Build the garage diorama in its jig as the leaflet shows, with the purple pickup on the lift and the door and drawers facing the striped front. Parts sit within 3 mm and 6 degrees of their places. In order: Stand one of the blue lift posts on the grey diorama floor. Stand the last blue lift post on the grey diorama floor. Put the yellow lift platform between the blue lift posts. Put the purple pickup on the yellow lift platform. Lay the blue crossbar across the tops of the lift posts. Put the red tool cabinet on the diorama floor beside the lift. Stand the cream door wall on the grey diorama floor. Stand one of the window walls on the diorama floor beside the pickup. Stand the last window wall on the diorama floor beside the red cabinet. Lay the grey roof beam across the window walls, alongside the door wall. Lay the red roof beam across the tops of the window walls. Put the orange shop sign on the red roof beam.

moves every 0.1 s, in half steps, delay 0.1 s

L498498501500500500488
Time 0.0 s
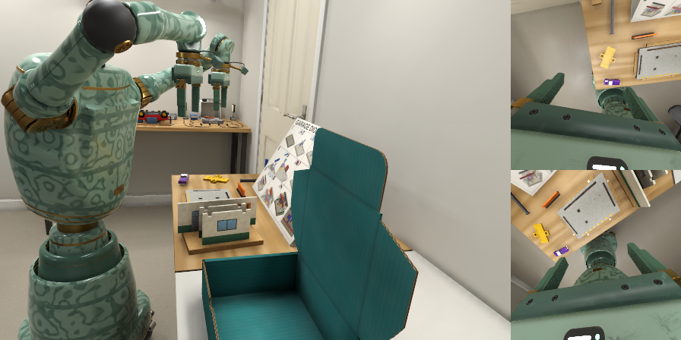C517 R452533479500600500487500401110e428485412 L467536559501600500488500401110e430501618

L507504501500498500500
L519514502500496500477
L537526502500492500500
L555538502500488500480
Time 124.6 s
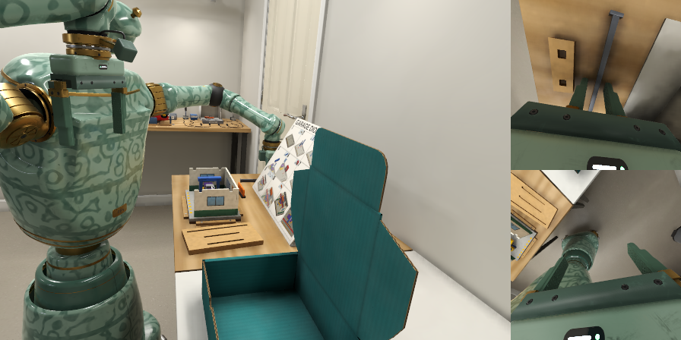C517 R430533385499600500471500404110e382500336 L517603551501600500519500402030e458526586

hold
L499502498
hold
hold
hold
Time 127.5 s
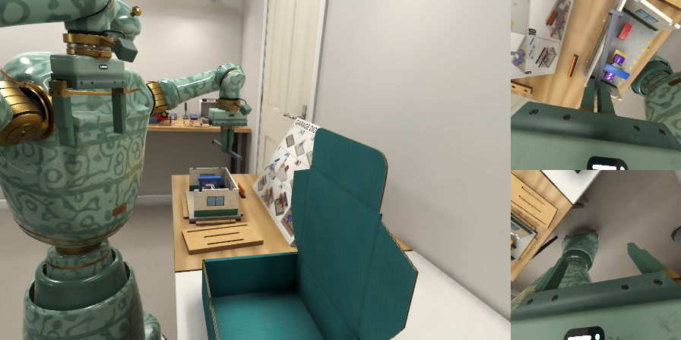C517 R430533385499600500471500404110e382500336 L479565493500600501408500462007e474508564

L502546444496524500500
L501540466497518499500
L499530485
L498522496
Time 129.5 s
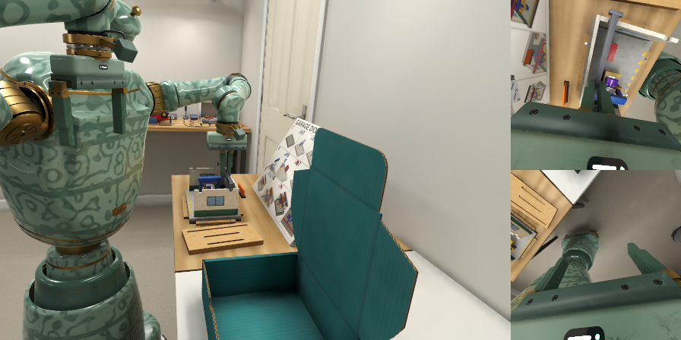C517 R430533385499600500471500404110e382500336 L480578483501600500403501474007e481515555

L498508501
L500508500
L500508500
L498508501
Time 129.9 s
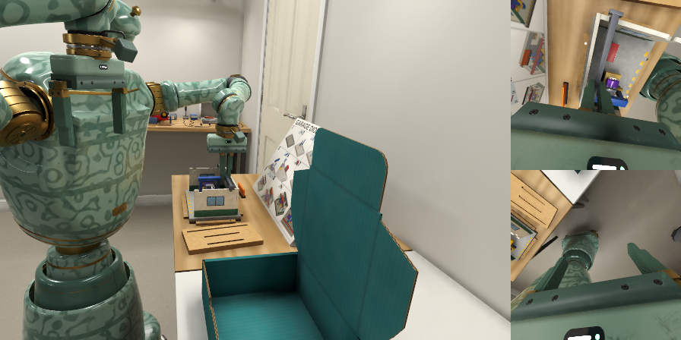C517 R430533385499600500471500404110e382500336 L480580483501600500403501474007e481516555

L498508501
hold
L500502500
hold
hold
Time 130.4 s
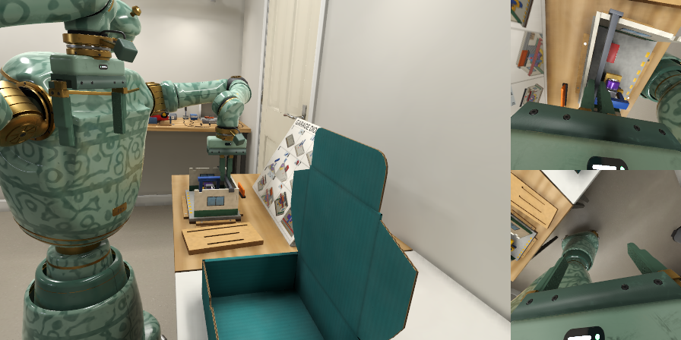C517 R430533385499600500471500404110e382500336 L480581483501600500403501474007e481517555

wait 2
L498500501500500500504
hold
L500492500
L500476500
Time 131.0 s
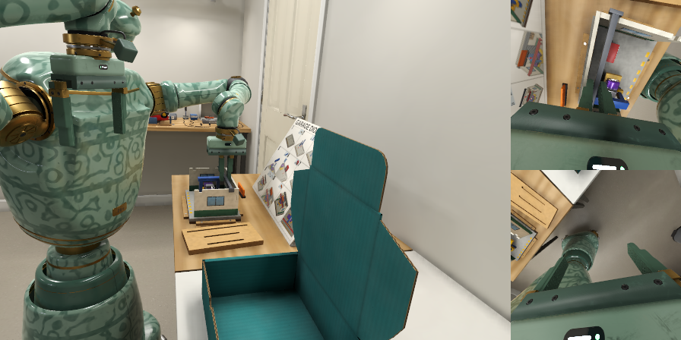C517 R430533385499600500471500404110e382500336 L480581483501600500403501474011e481517555

L502462504502498499500
L503454512501496497500
L512466530503492496500
L524488553503488496500
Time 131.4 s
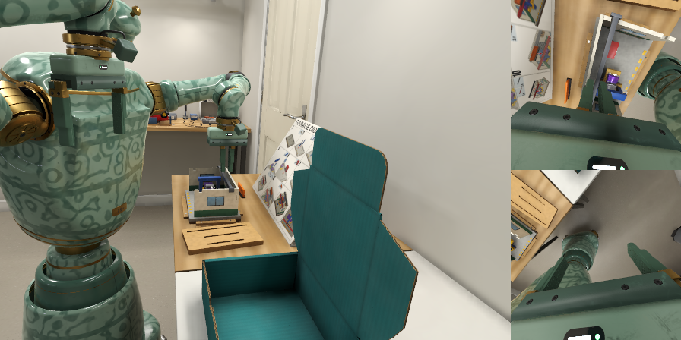C517 R430533385499600500471500404110e382500336 L482573486503600501404503471011e478512558

L535508572505486496500
L541518585505484496500
L541522589505482496519
L540524587505482496500
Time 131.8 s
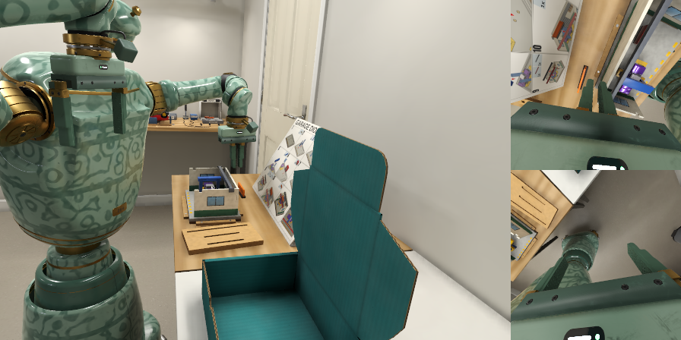C517 R430533385499600500471500404110e382500336 L490576504505600504409506460026e471516572

L534528575504484494500
L524530553504488494500
L514528529
L506524513504496498500
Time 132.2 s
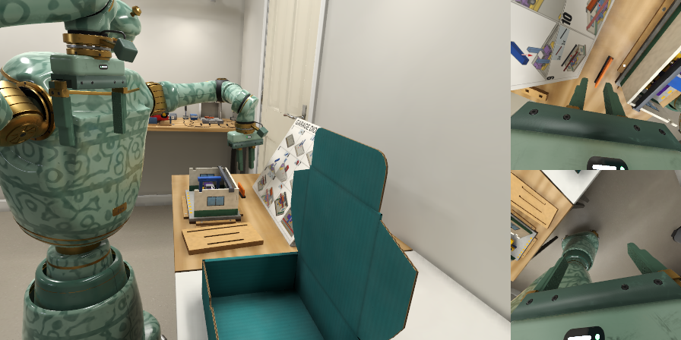C517 R430533385499600500471500404110e382500336 L495582516508599507413510452030e465520579

L502514504
hold
hold
hold
B498502498
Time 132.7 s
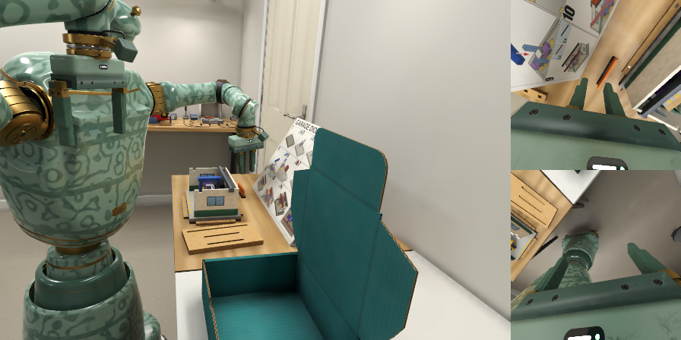C517 R430533385499600500471500404110e382500336 L496584517508599508413511451030e465522579

B490506494
B480513487
B471520481
L495498504 B464525476
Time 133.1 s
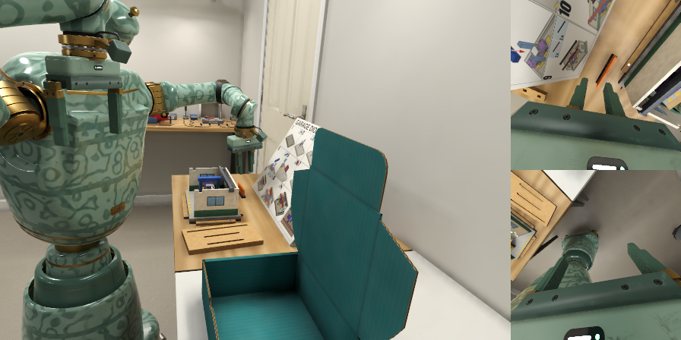C517 R423534388499600500469500405110e371500342 L493584518508599508412511454030e463522583

B460527473
B458529471
B459529472
B463526475
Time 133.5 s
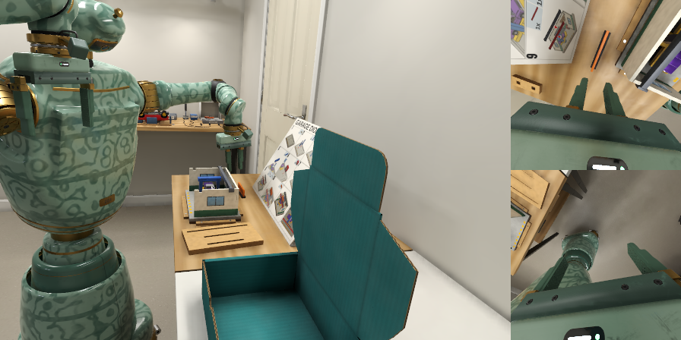C517 R403533401499600500461500408110e347500360 L483584525509599507409511461030e459522591

B468522478
B477516484
B486510490
B494504496
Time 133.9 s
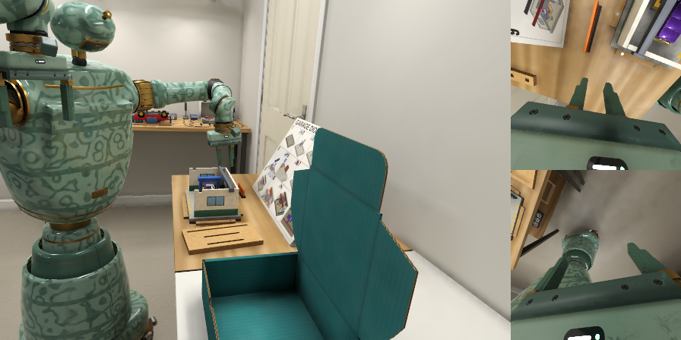C517 R389533411499600500456500410110e333500371 L476584530509599506406511467030e456522597

B495506496
B490513491
B483521485
B477528481
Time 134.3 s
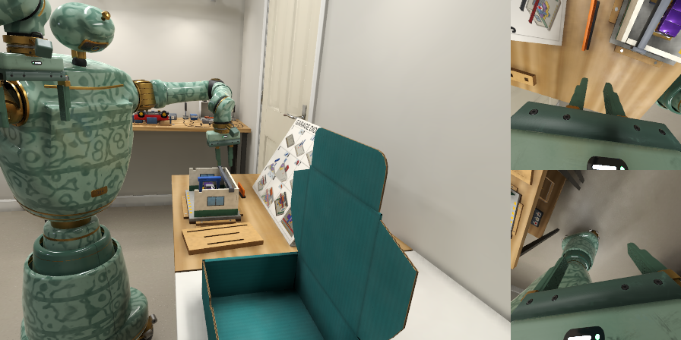C517 R386534415499600500454500411110e328500378 L476584532509599507406511469030e457522600

B472533478
B470536476
B470537475
B471536475
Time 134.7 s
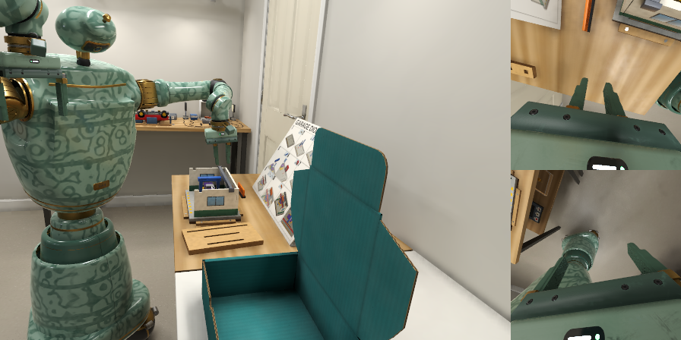C517 R375533431499600500448500415110e314500399 L473584542510599506404511475030e459522611

B472534476
B476529480
B480524484
B486516489
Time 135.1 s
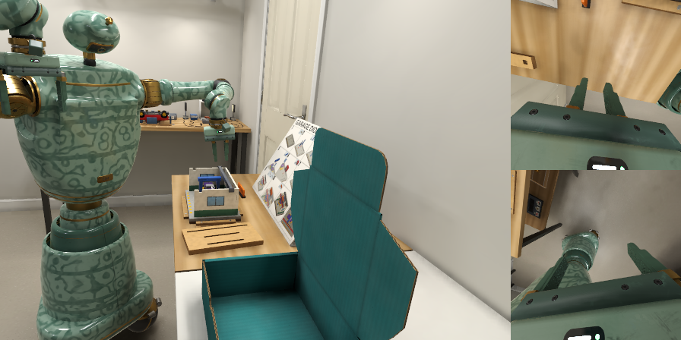C517 R366533447499600500442500418110e304500417 L471584551510599505402511482030e462522620

B493508494
L500500496500500500500 B498506497
B500512494
L501500502 B499523488
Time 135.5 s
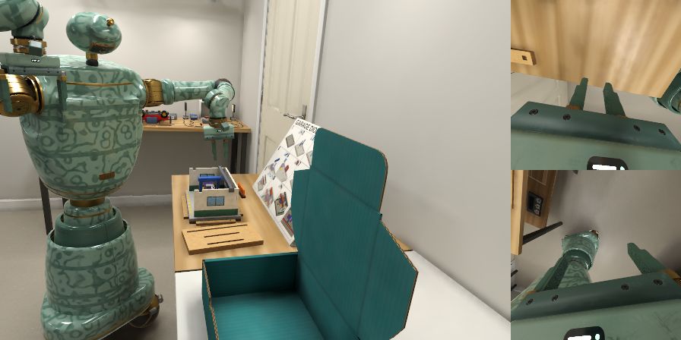C517 R364534451499600500441500419110e302500423 L471584553510599505402511484030e464522623

B498534483
B498543478
B498549475
B498553473
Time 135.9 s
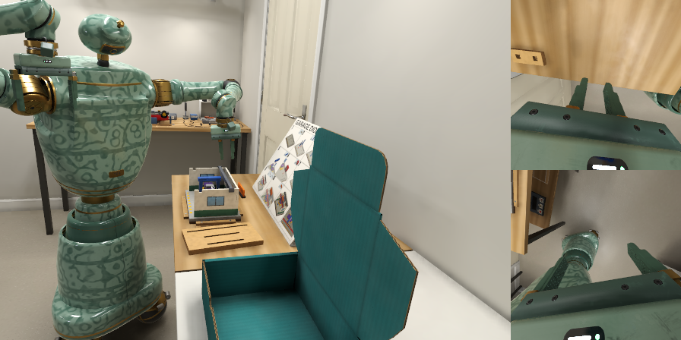C517 R367533463499600500436500423110e304500440 L479584558511599504401511489030e478522629

B498552473
B499548475
B499543478
B498535482
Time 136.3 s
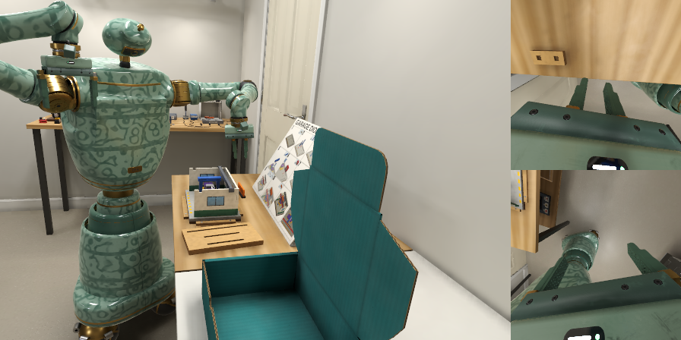C517 R373533479499600500430500428110e308500459 L492584565511599503401511497030e495522635

B498525487
B499513493
hold
hold
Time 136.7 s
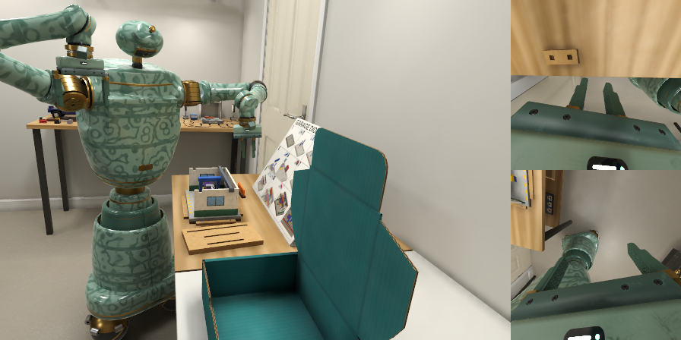C517 R375533486499600500428500431110e309500466 L497584568511599503401511500030e501522637

hold
hold
hold
hold
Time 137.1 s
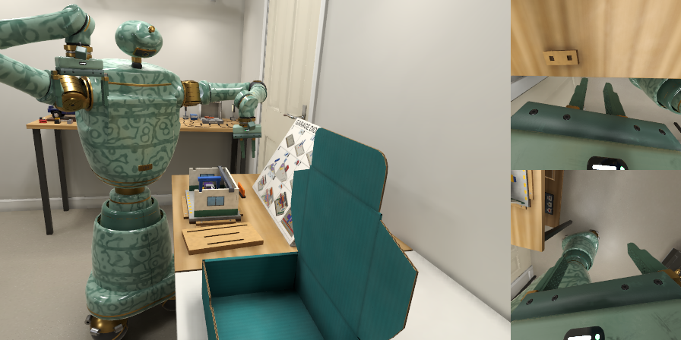C517 R375533485499600500428500431110e309500466 L497584568511599503401511500030e501522637

hold
hold
L503498501
L516498497500498500500
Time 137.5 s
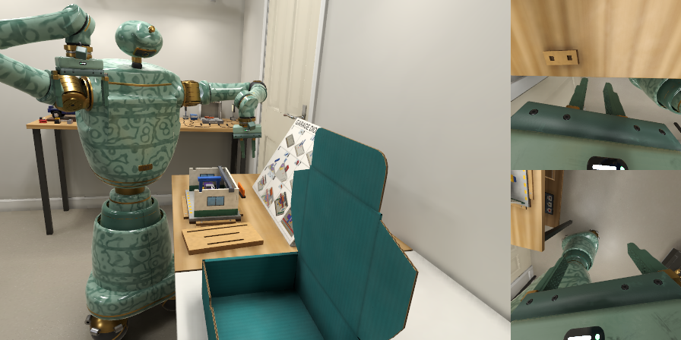C517 R375533485499600500428500431110e309500466 L497584568511599503401511500030e501522637

L535496490499496498500
L561496484500494496500
L583494478500492496500
L596492473500490496500
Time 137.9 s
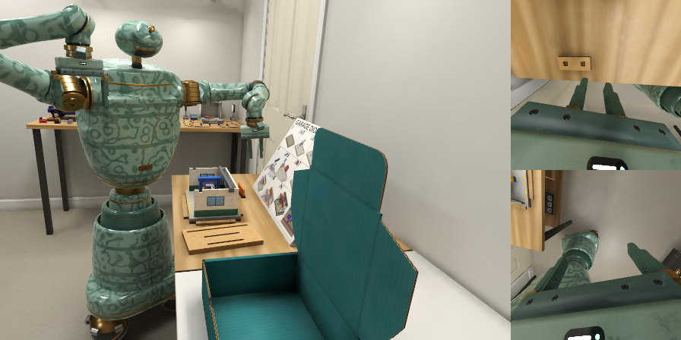C517 R375533485499600500428500431110e309500466 L510584564512599503401512496030e502522634

L602490473499488494500
L607490473499488494500
L606490471497490495500
L606490471497490493500
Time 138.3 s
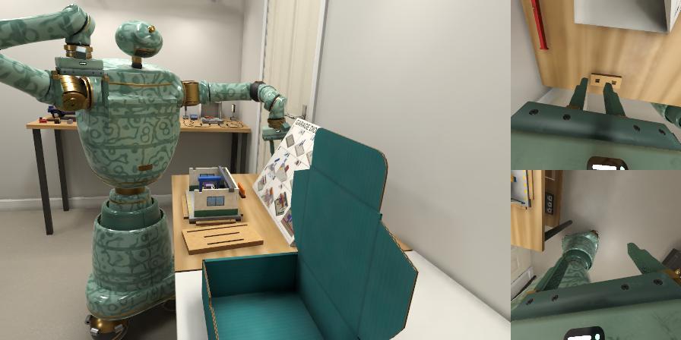C517 R375533485499600500428500431110e309500466 L532582558514599504402515487030e503522625

L604492472498490492500
L604492472498490492500
L602494473498490492500
L581504479499490494500
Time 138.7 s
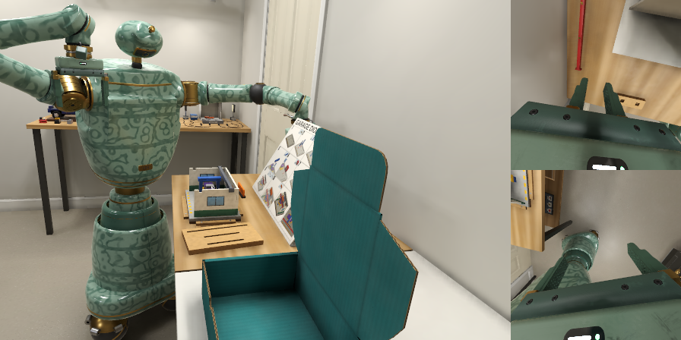C517 R375533485499600500428500431110e309500466 L555581552518598505404518479030e504524609

L557512485499492494500
L533516491
L515516495
L504510500
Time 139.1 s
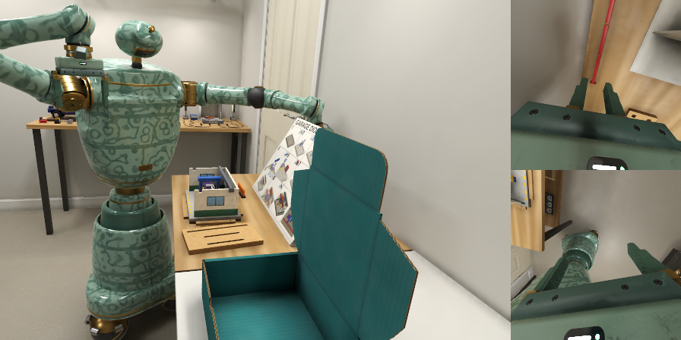C517 R375533485499600500428500431110e309500466 L563584550519598505405520476030e502527600

hold
hold
hold
hold
L504516505499498498500
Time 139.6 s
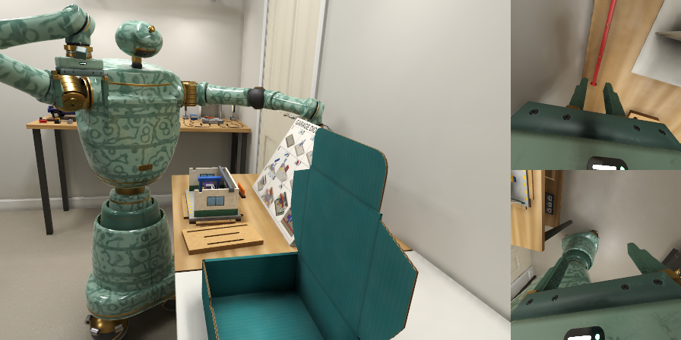C517 R375533485499600500428500431110e309500466 L563585550520598505405520476030e502528600

L510534511
L510550511500498500500e499518494
L508556507
L504552505
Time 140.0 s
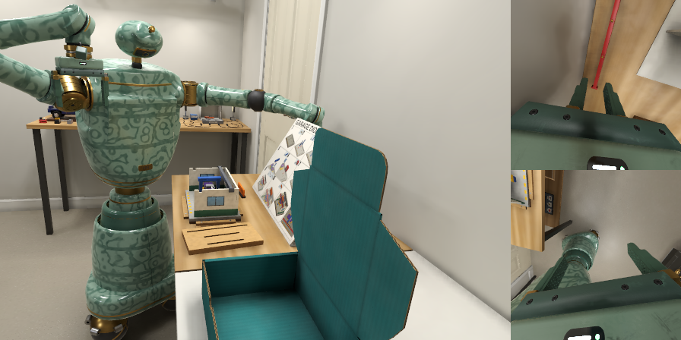C517 R375533485499600500428500431110e309500466 L565593552520598505406521475030e502532599

L501542502
L498528501
L498518501500500500482
L500510500
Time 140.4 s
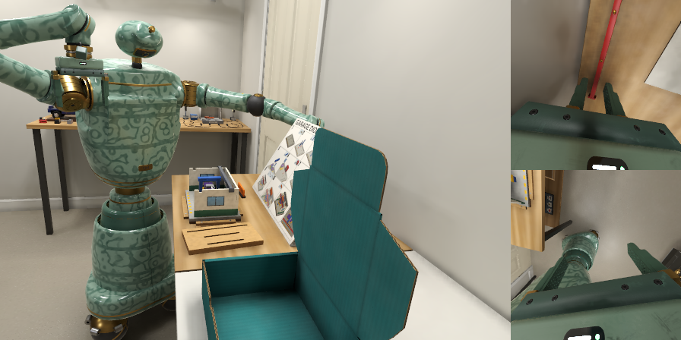C517 R375533485499600500428500431110e309500466 L565601553520598505406521474027e502536598

L500506500
hold
hold
L501498502500500500494
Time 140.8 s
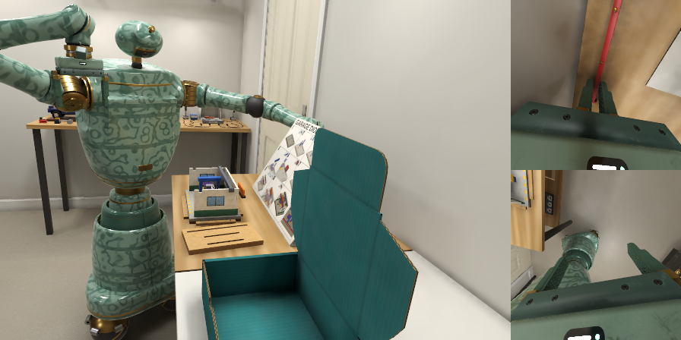C517 R375533485499600500428500431110e309500466 L565603552520598505406521474012e501536597

hold
hold
L498500501
hold
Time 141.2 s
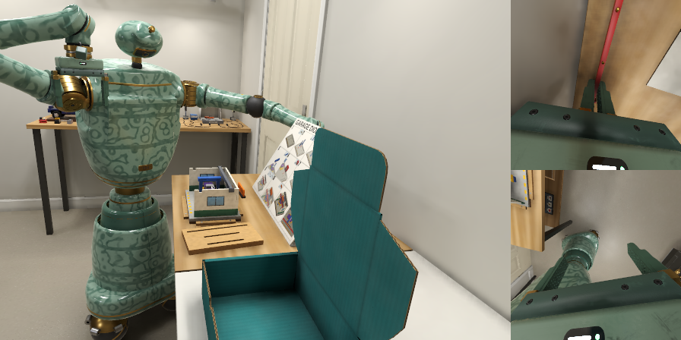C517 R375533485499600500428500431110e309500466 L565603553520598505406521474007e501536597

hold
hold
L500476500
L498448501
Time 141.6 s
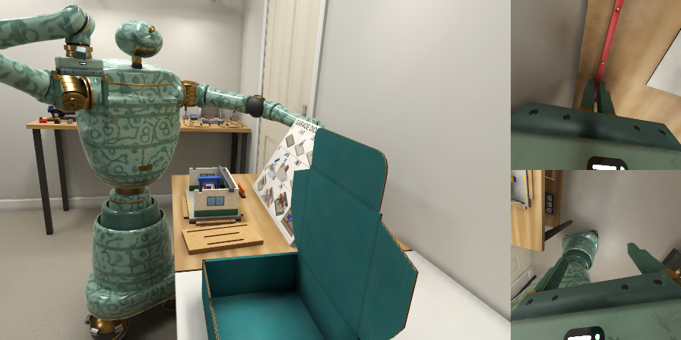C517 R375533485499600500428500431110e309500466 L565602553520598506406521475007e501536597

L497416499
L496398500
L495388498499500503500
L492388497e496444497
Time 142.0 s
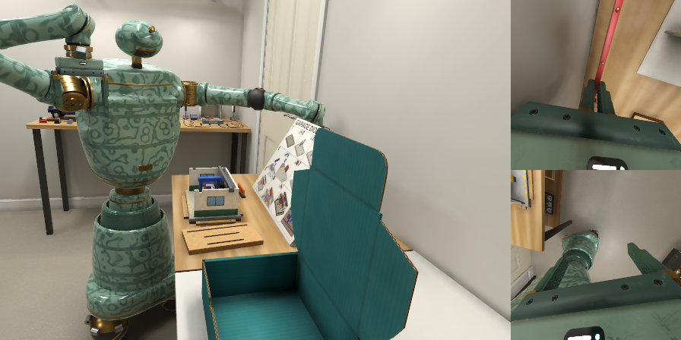C517 R375533485499600500428500431110e309500466 L565580552520598505405520474007e502526600

L488390495499500503500e494442492
L484388494
L479390494501500502500
L473392491500500504500
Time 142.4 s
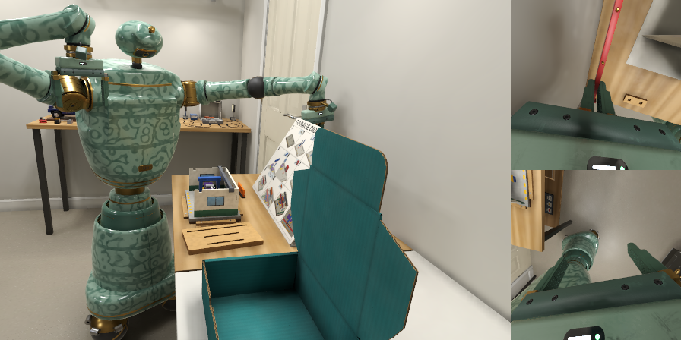C517 R375533485499600500428500431110e309500466 L561557551518598504405519475007e501514599

L464396484
L453404481499500503500
L436418473500500504500
L420440468501500506500
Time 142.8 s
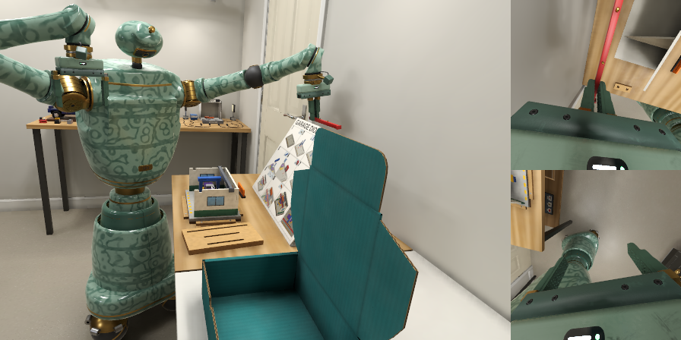C517 R375533485499600500428500431110e309500466 L551536546515599503405516475007e497504596

L407472460501500506500
L399500458498498505500e497480521
L399522458498498505500e499486516
L401532457499500507500
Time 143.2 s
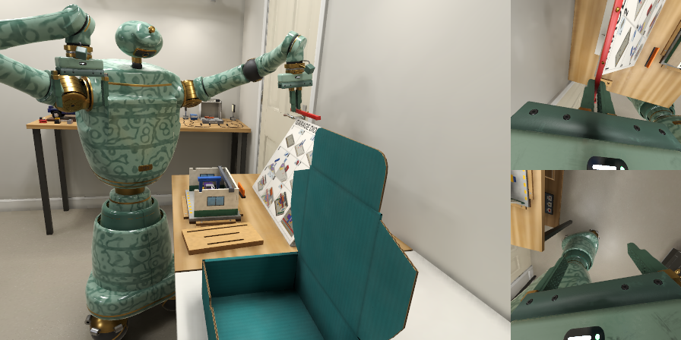C517 R375533485499600500428500431110e309500466 L531534537513599503404513474007e496499599

L402538454
L404538453499500507500
L403534451
L402530450498500505500
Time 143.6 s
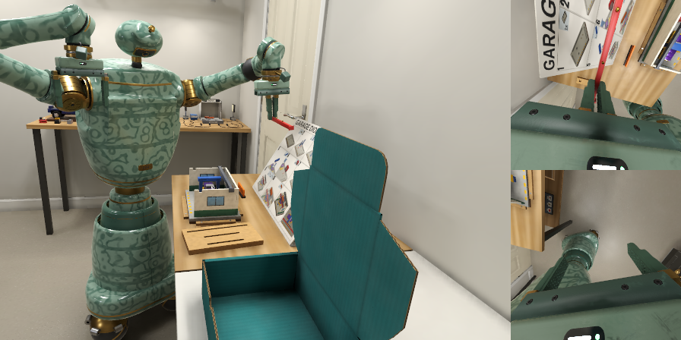C517 R375533485499600500428500431110e309500466 L510541527510600503404510474007e495498596

L401526448498500505500
L402524445498500505500
L407522445498500505500
L407522445498500505500
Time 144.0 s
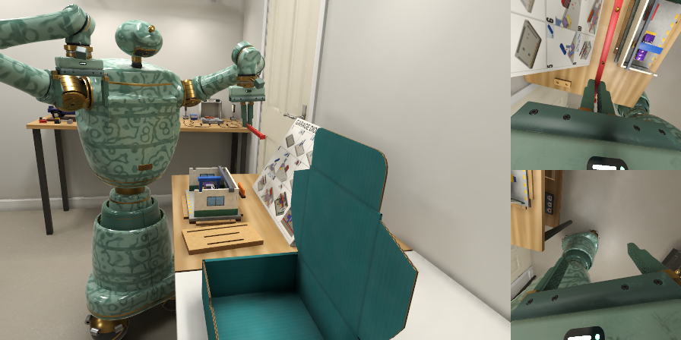C517 R375533485499600500428500431110e309500466 L489546515507600502404507474007e491498585

L406524448498500505500
L404530449498502505500
L408538452
L414546455497500504500
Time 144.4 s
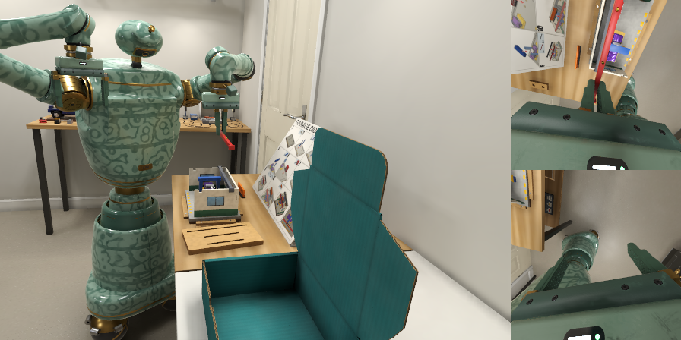C517 R375533485499600500428500431110e309500466 L469553503504600501403504475007e484499573

L425560461498500505500
L441572471498500505500
L465568484497500504500
L486556494
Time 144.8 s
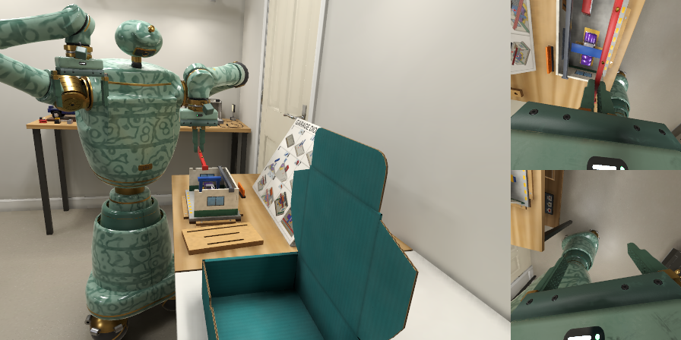C517 R375533485499600500428500431110e309500466 L456567496501600501403501474007e480507564

L496540500
L498526501
L500514500
L501508502
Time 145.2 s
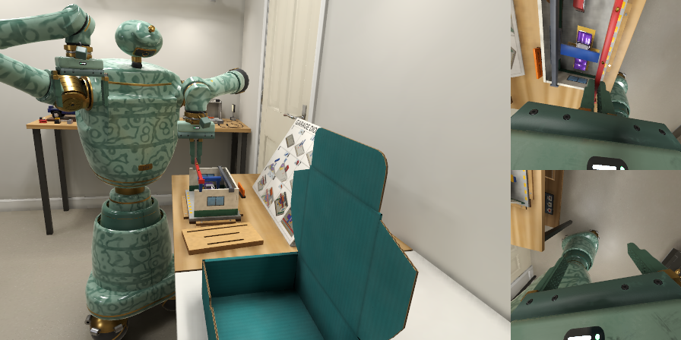C517 R375533485499600500428500431110e309500466 L455574496501600500403501475007e480511563

L501504502
hold
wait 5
L498500501
L497504504498500501500
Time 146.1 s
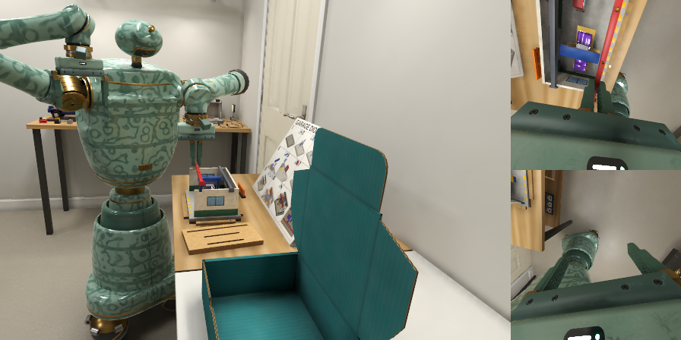C517 R375533485499600500428500431110e309500466 L455574496501600500403501475007e481511563

L495506504
L497506504499500503500
L496506502
L498508501
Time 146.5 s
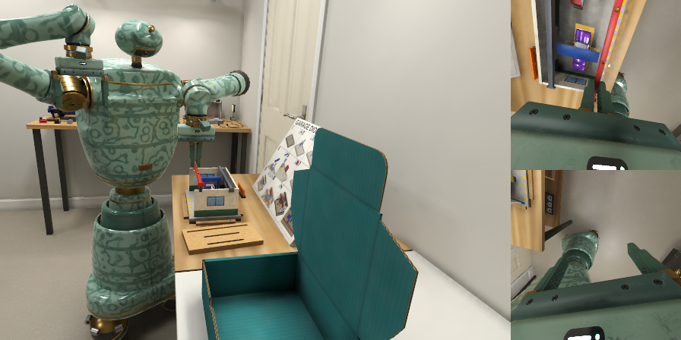C517 R375533485499600500428500431110e309500466 L455576497499600499403499475007e481512564

L498508501
L501510502
L501510502
L500510500
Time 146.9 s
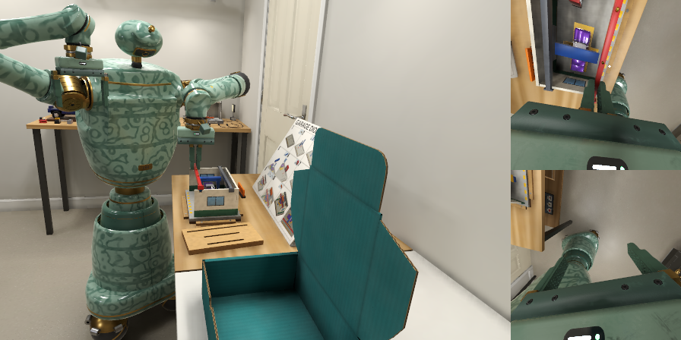C517 R375533485499600500428500431110e309500466 L455578497499600499403499475007e482513564

L498510501
L498510501
L499508503
hold
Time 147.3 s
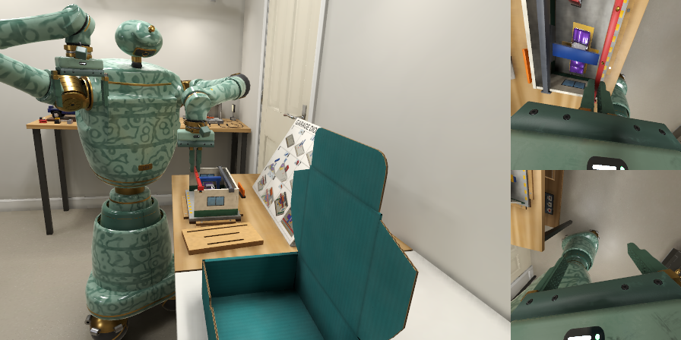C517 R375533485499600500428500431110e309500466 L455580497499600499403499474007e482515563

hold
L500502500
hold
hold
hold
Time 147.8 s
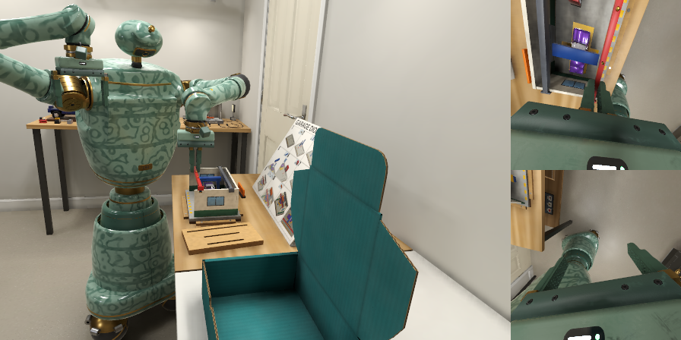C517 R375533485499600500428500431110e309500466 L455580497499600499403499474007e482515563

L499500503
L499496503
L500496500
hold
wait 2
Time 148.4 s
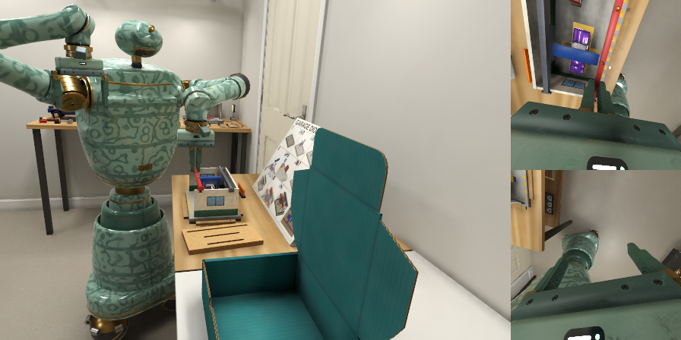C517 R375533485499600500428500431110e309500466 L455580497499600499403499475007e482515563

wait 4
L500500500503500501500
hold
L500500500503500501500
L498500501503500501500
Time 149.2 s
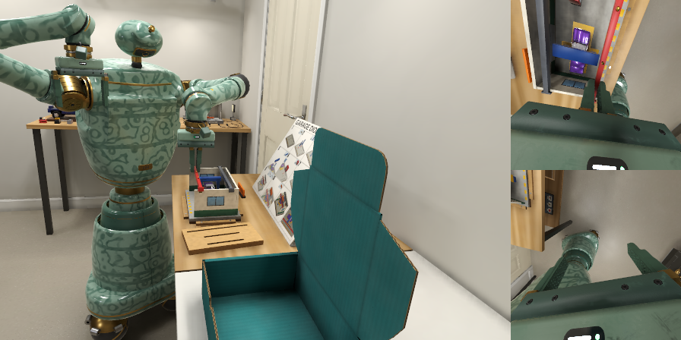C517 R375533485499600500428500431110e309500466 L455580496499600501403499474007e481515563

L498502501503500501500
hold
hold
L501500502
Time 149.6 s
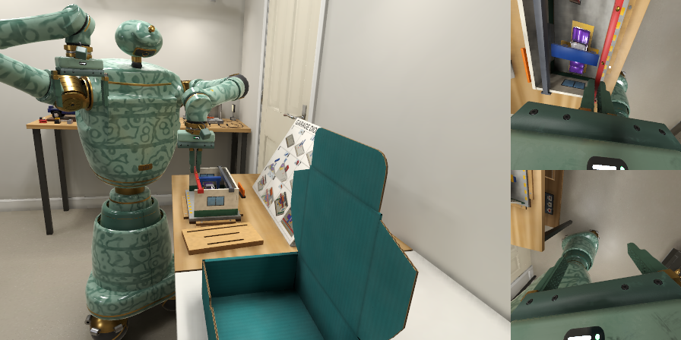C517 R375533485499600500428500431110e309500466 L455581496498600502403499475007e481515562

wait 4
L498500501500500500513
hold
hold
hold
